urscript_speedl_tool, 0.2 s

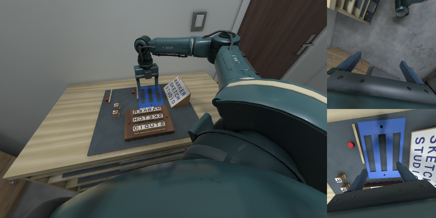R -84 348 504, -1 100 0, 95 1 31, 82. L -529 286 -170, -1 100 1, 48 2 -88, 110. Base. Head -46 46. Camera 433, 0 72 70, 100 0 0

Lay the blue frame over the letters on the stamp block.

speedl(in_tool([0.065, 0.034, -0.001, 0.00, 0.02, 0.52]), a=5) # right
rq_move(66) # right
speedl(in_tool([0.000, 0.000, 0.000, 0.00, 0.00, 0.00]), a=5) # left
rq_move(0) # left
set_base([0.000, 0.000, 0.00])
set_head([0.00, 0.00])
